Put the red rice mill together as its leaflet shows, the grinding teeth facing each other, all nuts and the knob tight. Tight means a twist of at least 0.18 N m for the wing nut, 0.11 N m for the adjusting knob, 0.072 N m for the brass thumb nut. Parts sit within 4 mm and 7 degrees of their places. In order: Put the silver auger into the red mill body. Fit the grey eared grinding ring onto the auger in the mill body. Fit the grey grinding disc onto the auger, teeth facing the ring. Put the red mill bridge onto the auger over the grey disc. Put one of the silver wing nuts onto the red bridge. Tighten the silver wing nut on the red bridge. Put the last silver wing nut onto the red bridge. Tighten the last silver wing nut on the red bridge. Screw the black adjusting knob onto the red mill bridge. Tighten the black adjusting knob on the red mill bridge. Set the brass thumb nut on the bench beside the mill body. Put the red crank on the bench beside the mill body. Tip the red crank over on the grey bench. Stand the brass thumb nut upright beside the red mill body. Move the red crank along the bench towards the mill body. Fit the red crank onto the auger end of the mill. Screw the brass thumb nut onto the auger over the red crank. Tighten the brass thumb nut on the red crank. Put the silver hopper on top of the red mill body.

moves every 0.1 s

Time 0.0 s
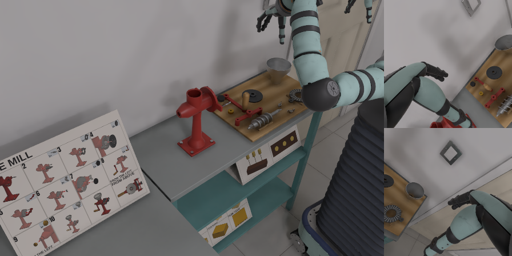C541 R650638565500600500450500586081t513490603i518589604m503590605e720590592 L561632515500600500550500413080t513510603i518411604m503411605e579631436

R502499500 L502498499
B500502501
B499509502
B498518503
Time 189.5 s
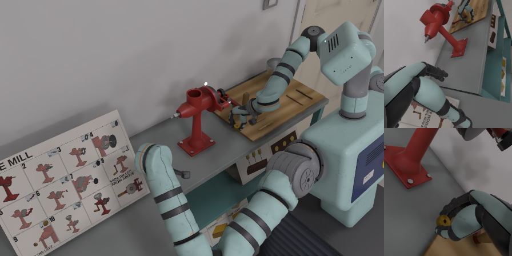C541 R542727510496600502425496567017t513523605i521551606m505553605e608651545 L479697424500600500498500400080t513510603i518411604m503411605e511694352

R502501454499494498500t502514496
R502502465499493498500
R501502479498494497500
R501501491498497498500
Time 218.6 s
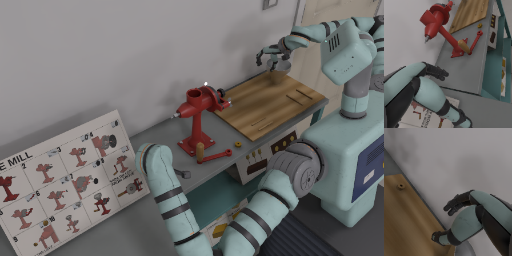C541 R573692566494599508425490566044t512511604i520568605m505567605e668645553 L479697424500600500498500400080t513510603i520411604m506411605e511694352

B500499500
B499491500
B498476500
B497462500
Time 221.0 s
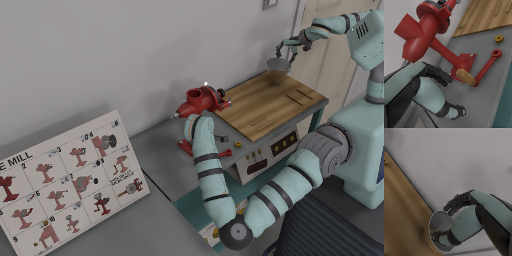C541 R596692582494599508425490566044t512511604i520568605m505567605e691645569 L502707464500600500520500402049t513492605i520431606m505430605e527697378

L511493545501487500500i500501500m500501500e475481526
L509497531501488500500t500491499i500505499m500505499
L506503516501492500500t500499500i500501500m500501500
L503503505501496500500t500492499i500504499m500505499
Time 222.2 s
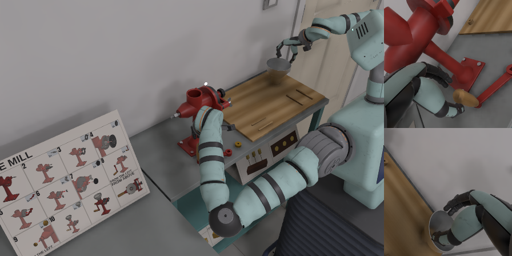C541 R597692582494599508425490566044t512511604i520568605m505567605e692645569 L505713477500600500535500406043t513489604i520432605m506432605e521695386

L501516500
L501515500e505516503
L502515500e506516503
L501514499e506513502
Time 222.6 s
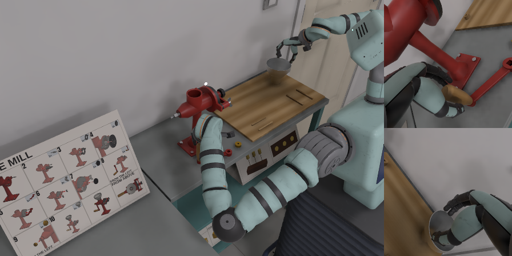C541 R597692582494599508425490566044t512511604i520568605m505567605e692645569 L506721477500600500535500406044t513489604i520432605m506432605e523701386

L501514499
L501514499
L501510499
L501506500
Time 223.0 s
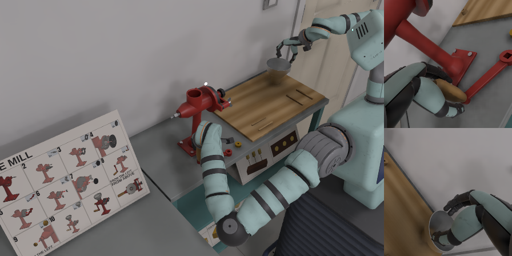C541 R597692582494599508425490566044t512511604i520568605m505567605e692645569 L506726477500600500535500406044t513489604i520432605m506432605e526706386

L501502500
hold
L501499499
hold
Lt500497500i500503500m500503499
Lt500495500i500505500m500505499
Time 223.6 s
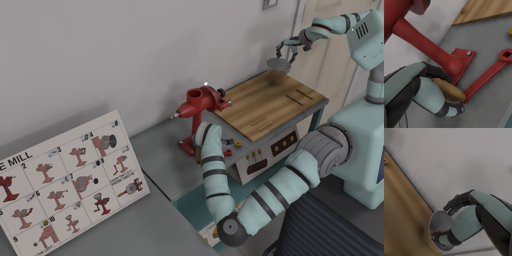C541 R597692582494599508425490566044t512511604i520568605m505567605e692645569 L506727477500600500535500406043t513489604i520432605m506432605e526706386

Lm500505500
Lt500495500i500505500m500504500
Li500504500m500504500
Lt500497500i500504500m500505500
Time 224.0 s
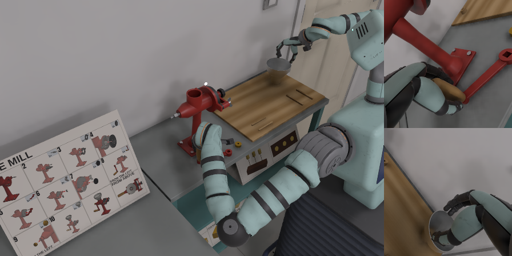C541 R597692582494599508425490566044t512511604i520568605m505567605e692645569 L506727477500600500535500406032t513483604i520439605m505438605e526706386

Lt500497500i500504500
Lt500497500i500504500m500504500
Lt500496500i500504500m500504500
Lt500501500i500504500m500505500
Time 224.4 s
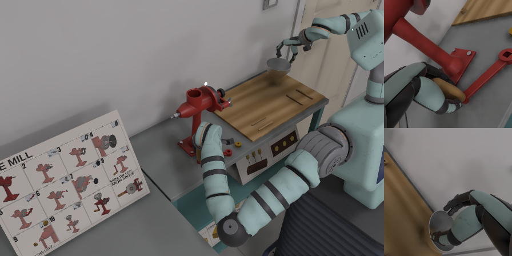C541 R597692582494599508425490566044t512511604i520568605m505567605e692645569 L506727477500600500535500406025t513481604i520443605m505443605e526706386

Li500504500m500504500
Li500504500m500505500
Lt500495499i500501499m500501499
Lt501485497i499504498m500504498
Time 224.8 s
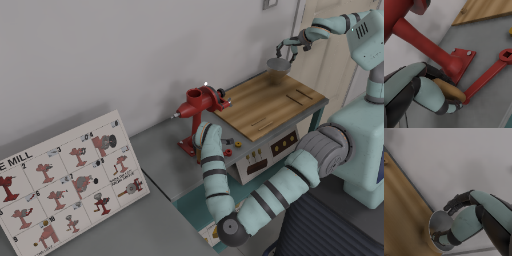C541 R597692582494599508425490566044t512511604i520568605m505567605e692645569 L506727477500600500535500406023t513482604i520446605m505447605e526706386

Lt502477493i499508497m499507496
Lt502478493i499510497m499509496
Li499511497m499511496
Lt502480494
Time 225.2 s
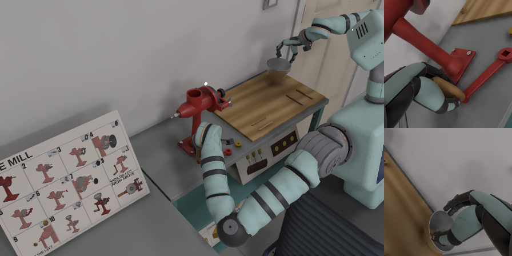C541 R597692582494599508425490566044t512511604i520568605m505567605e692645569 L506727477500600500535500406018t513477604i520446605m505447605e526706386

hold
hold
hold
L501491500
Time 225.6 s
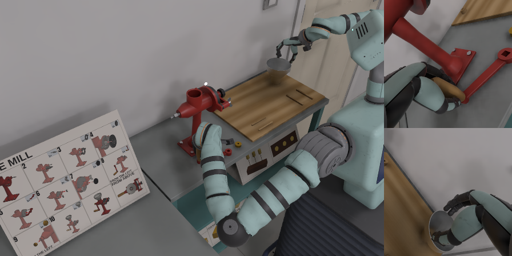C541 R597692582494599508425490566044t512511604i520568605m505567605e692645569 L506727477500600500535500406018t513478604i520446605m505448605e526706386

L501484500
L501479499500499500500
L501475499500499499500e490485503
L500474499501497496500
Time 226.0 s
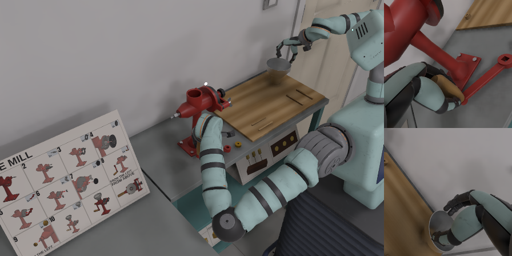C541 R597692582494599508425490566044t512511604i520568605m505567605e692645569 L506718477501600500537500407018t513478604i521446605m504448605e523701386

L499477498501493492500
L498483497502491489500
L497489495503489487500
L495493493503488486500
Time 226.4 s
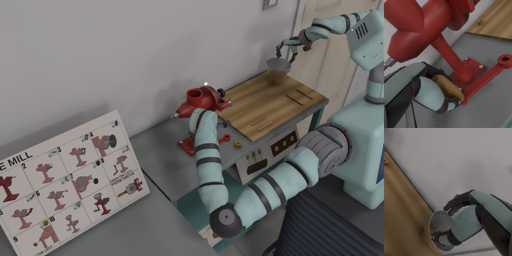C541 R597692582494599508425490566044t512511604i520568605m505567605e692645569 L505713476516599504548496412018t513478604i521446605m504448605e521694385

L494494492503488485500
L494495491503488485500
L493495489503489486500t501480493i498512496e504501495
L492495488503489486500
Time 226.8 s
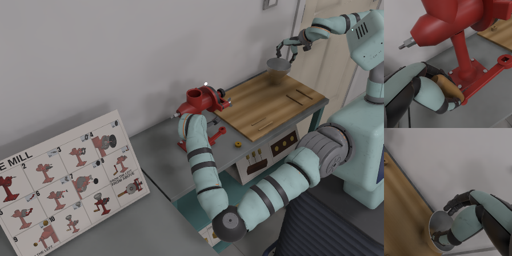C541 R597692582494599508425490566044t512511604i520568605m505567605e692645569 L502710471538591514562486423018t513478604i521446605m504448605e523693382

L491496487503489486500
L490497486504489486500
L489497484504489486500
L489497483504489485500
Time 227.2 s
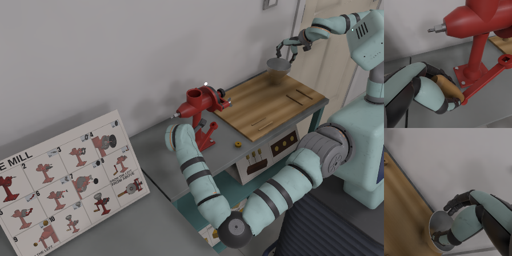C541 R597692582494599508425490566044t512511604i520568605m505567605e692645569 L497709466554580528570475433018t513478604i521446605m504448605e526694378

L488498484504490485500
L487498484504490486500
L487499483504490485500e504504497
L486499482504490485500
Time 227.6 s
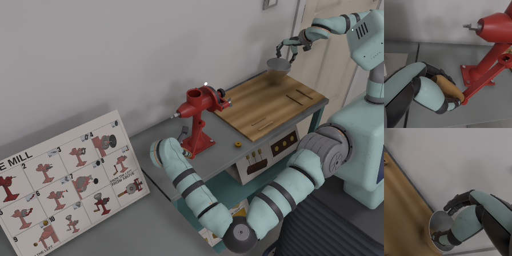C541 R597692582494599508425490566044t512511604i520568605m505567605e692645569 L491709459566563542573463442018t513478604i521446605m504448605e528695375

L486499483505491485500
L486499484505491485500
L486499485504491485500
L486499487504492484500
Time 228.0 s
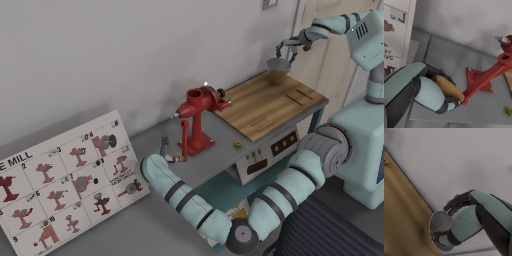C541 R597692582494599508425490566044t512511604i520568605m505567605e692645569 L484709452572543555569449449018t513477604i521446605m504448605e529695374

L487500488504492484500
L489500491504493484500
L490499494504493484500
L493499497504494484500
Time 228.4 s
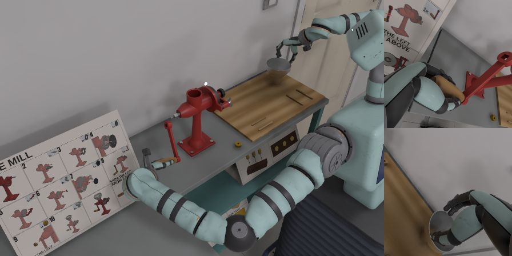C541 R596692582494599508425490566044t512511604i520568605m505567605e692645569 L479709449573524564561437452018t513477604i521446605m504448605e527694375

L498499501504495483500e496509510
L505499508503496482500e498517512
L511499513502498483500e500519512
L514499513502499486500e500514508
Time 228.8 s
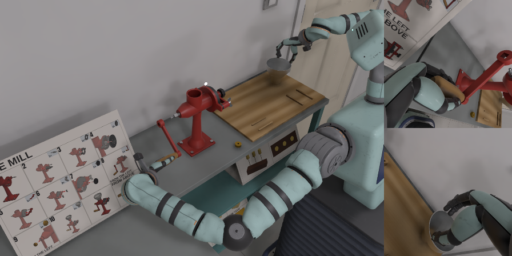C541 R597692582494599508425490566044t512511604i520568605m505567605e692645569 L480709452573501569545425452018t513477604i521446605m504448605e527699379

L514498511501500491500e501508504
L509498506500500496500e500503502
L504498502
hold
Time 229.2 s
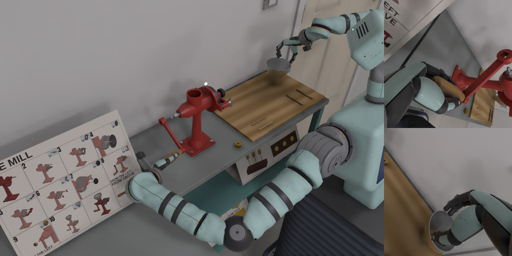C541 R597692582494599508425490566044t512511604i520568605m505567605e692645569 L484709456572494569539421452018t513477604i521446605m504448605e528701380

hold
L501498500501501500500i497513495
hold
L503497501500500501500
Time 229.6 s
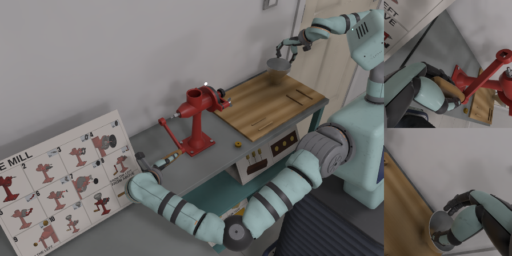C541 R596692582494600508425490566044t512511604i520568605m505567605e692645569 L484709456573493568538422451018t513477604i520446605m504448605e527701380

L506497503499501503500
L508497504499501505500
L509497504499501505500
L507497503500502504500
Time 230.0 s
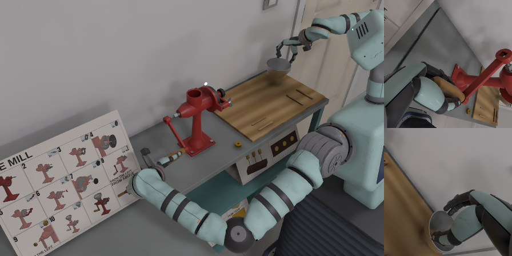C541 R597692582494599508425490566044t512511604i520568605m505567605e692645569 L486709457574499567542423452018t513477604i520446605m504448605e528702379

hold
L502498501
hold
hold
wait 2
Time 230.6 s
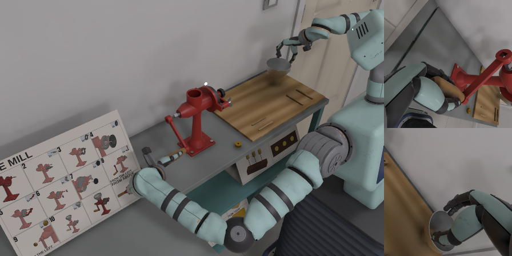C541 R597692582494599508425490566044t512511604i520568605m505567605e692645569 L487709458575499566543424451018t513477604i520446605m504448605e528702379

L502497500
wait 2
L502498500
L504497502
L505497503501500501500
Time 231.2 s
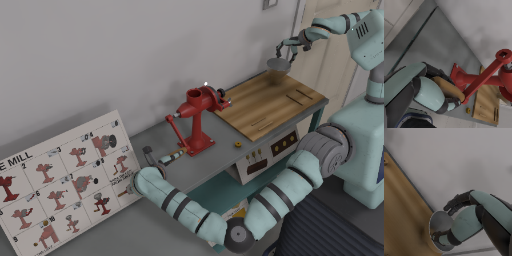C541 R597692582494599508425490566044t512511604i520568605m505567605e692645569 L488708458575499566543424451018t513477604i520446605m504448605e529702379

L505497503t500480494i498512496m501510495
L506498503
L506498503
L505497502
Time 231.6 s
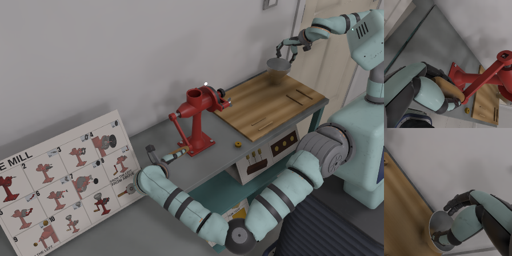C541 R597692582494599508425490566044t512511604i520568605m505567605e692645569 L489708460575499566543425451018t513478604i519447605m506448605e529703379

L505497501m500509496
L504497501
L503498501
hold
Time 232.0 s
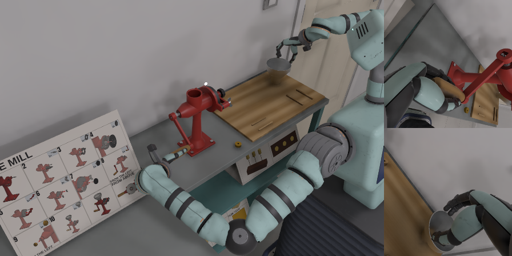C541 R597692582494599508425490566044t512511604i520568605m505567605e692645569 L490708460575499566543425451018t513478604i519447605m506448605e530703379

L502499501
hold
L502497501
hold
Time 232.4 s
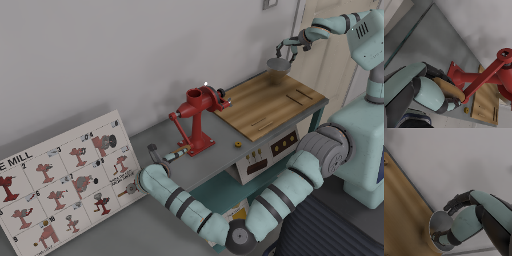C541 R597692582494599508425490566044t512511604i520568605m505567605e692645569 L490708461575499566543425451018t512478604i519447605m506448605e530703379

L503497500
L504497500
L504497501
L503498502
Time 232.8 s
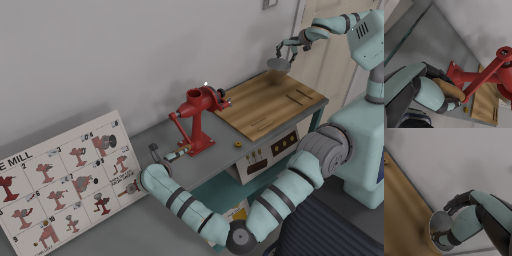C541 R597692582494599508425490566044t512511604i520568605m505567605e692645569 L491708461575499566543425451018t513478604i519447605m506448605e530703378

L504498502
L505498503
L505497503
L505497503
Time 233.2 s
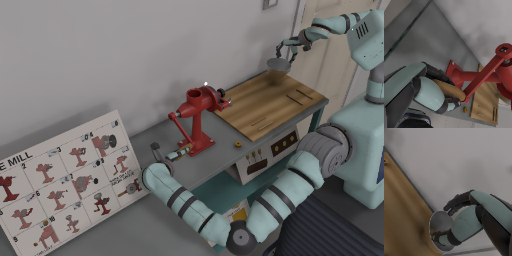C541 R596692582494599508425490566044t512511604i520568605m505567605e692645569 L493708462575499566543425451018t512478604i519447605m506447605e530704378

hold
hold
hold
L499497499499503501500
L496497497498505502500
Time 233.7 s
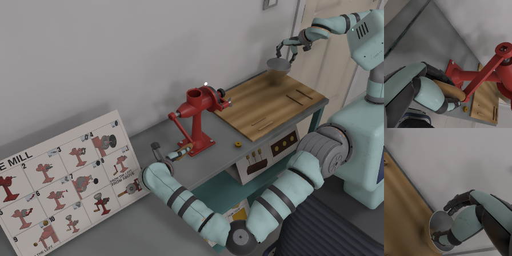C541 R597692582494599508425490566044t512511604i520568605m505567605e692645569 L492708462576500565543424450018t512478604i519447605m506447605e530703379

L496497497498505502500
L496497497498506502500t502479493i499511496m499509496
L495497496497506502500
L496498496497505502500
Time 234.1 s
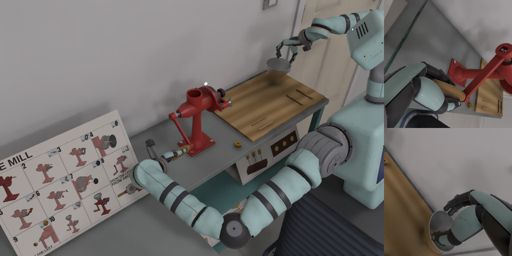C541 R597692582494599508425490566044t512511604i520568605m505567605e692645569 L490708461581504558540423450018t512478604i520447605m506447605e525699381

L499498497
L500497499500501501500
hold
L502498499
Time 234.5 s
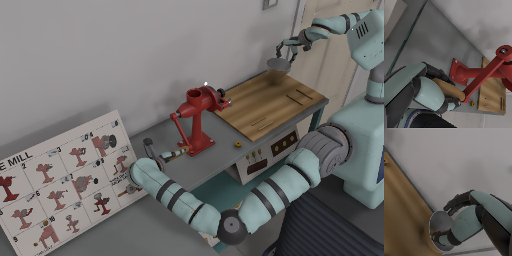C541 R597692582494599508425490566044t512511604i520568605m505567605e692645569 L489708460583506556540423449018t513478604i520447605m506447605e524698382

hold
L502498500
L503499501501499499500
L505499502503499498500
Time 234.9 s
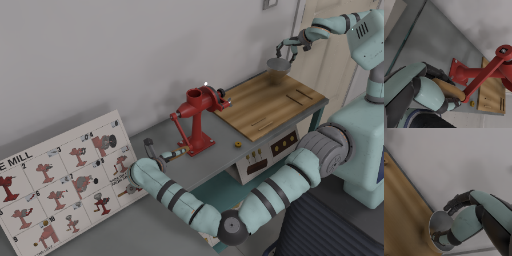C541 R597692582494599508425490566044t512511604i520568605m505567605e692645569 L489708460582505557539423449018t513478604i520447605m506447605e525698382

L505499503503499498500
L505500504503498498500
L506499503503498498500
L506498503
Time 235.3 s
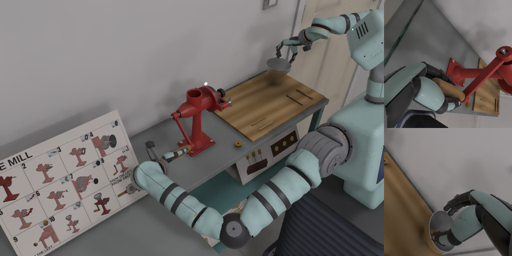C541 R597692582494600508425490566044t512511604i520568605m505567605e692645569 L491709462581499559538424447018t513478604i520447605m506447605e526701382

L505498503
L505498502
L505498502
L505498503
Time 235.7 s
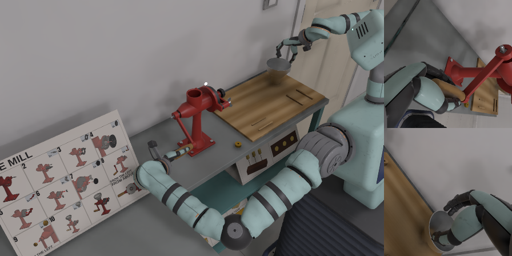C541 R597692582494599508425490566044t512511604i520568605m505567605e692645569 L492709463581499559538424447018t513478604i520447605m506447605e527702381

hold
L502497501
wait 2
Lt501485496i499507498m499507497
Lt500496499i500502499m500502499
Lt500501500i500499500m500499500
Lt500502500i500499500m501499500
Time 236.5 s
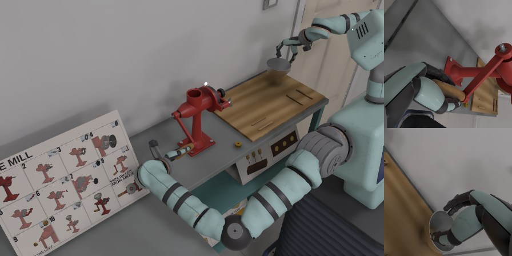C541 R597692582494599508425490566044t512511604i520568605m505567605e692645569 L493709463581499559538424446020t512479604i520446605m506446605e527702381

L502498500t500502500i500498500m500498500
Lt500502500i500498500m500498500
Lt500506500i500494500m500493499
Lt501509500i500489500m500487499
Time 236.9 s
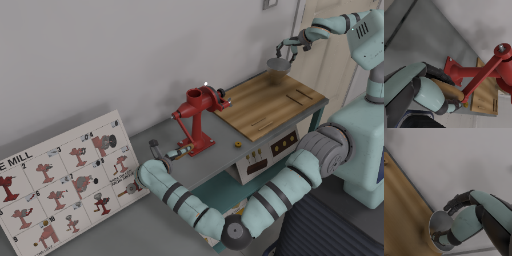C541 R597692582494599508425490566044t512511604i520568605m505567605e692645569 L493709464581499559538425446026t512481604i520443605m506442605e527702381

Lm500486499
Li500493500m499489499
Li500496500m499498500
Lm500503500
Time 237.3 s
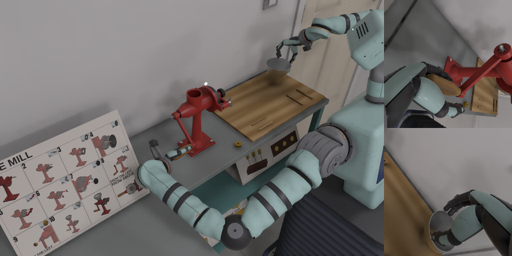C541 R597692582494599508425490566044t512511604i520568605m505567605e692645569 L493709464581499559538425446046t513489604i520432605m505428604e527702381

Lm500504501
Li500500501
Li500501500m500503500
Lm500503500
L500498499i500502500
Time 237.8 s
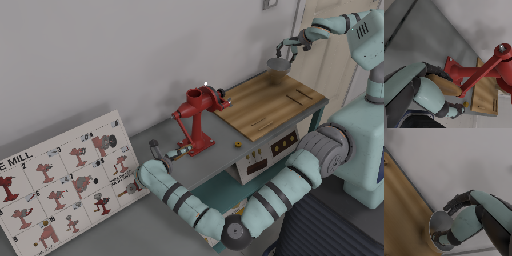C541 R597692582494599508425490566044t512511604i520568605m505567605e692645569 L493709464581499559538425446045t513489604i520432605m505432605e527702381

L495498495i500501500
L489498490e495498505
L484498485m500502500e493496506
L481498482499501501500e491492507
